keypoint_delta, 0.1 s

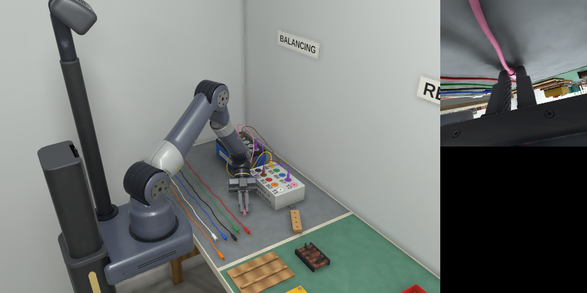R 51 950 1187, 2 64 -77, 100 0 3, 10. Base. Camera 966, -2 49 87, 100 4 0

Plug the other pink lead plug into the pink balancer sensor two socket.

R502469498506505507486506506 B500500500
